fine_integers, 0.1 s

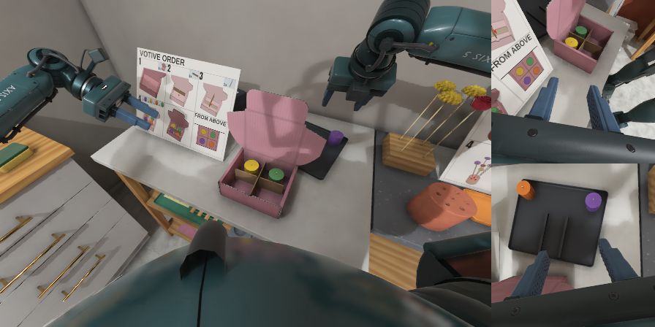R 487 -316 247, 43 -18 -88, -40 -91 -1, 66. L 546 170 212, -21 -79 -57, -97 25 0, 40. Base. Head -9 49. Camera 106 -12 505, 65 -10 -76, -16 -99 0
48728,-31638,24709,28981,-6135,7190,6637,54640,16977,21241,13980,-18000,7267,4000,0,0,0,-1580,8573

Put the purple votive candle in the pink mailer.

51608,-35436,19777,28783,-5682,7973,6637,54654,16973,21207,13976,-17998,7264,4000,6,24,-5,-1578,8572
